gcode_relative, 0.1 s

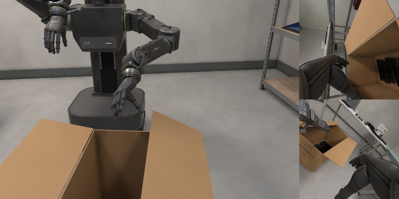R 509 -50 708, 0 0 -100, 100 0 0, 81, tips 13 -10 103, 18 89 104, 3 90 105, -11 90 102, -24 88 86. L 758 240 559, 53 40 -75, -71 69 -13, 81, tips 13 11 103, 18 -89 104, 3 -90 105, -11 -90 102, -24 -88 86. Camera 1493 347 957, -90 -5 -43, -5 100 -1

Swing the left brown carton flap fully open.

T2 G91 G1 X-0.1 Y1.7 Z-4.0
